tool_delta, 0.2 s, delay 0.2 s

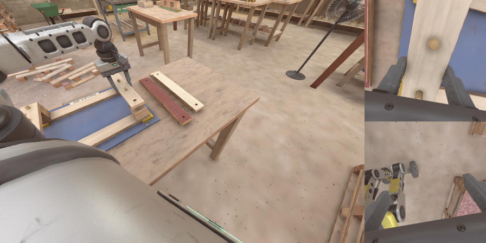R 445 123 -65, 0 100 0, 88 0 -48, 110. L -267 329 463, 0 100 0, -78 0 -63, 54. Base. Head 29 52. Camera 434, 0 78 62, 100 0 0

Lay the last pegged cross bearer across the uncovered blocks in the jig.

R500500500 L500500519500500500490 B500500500
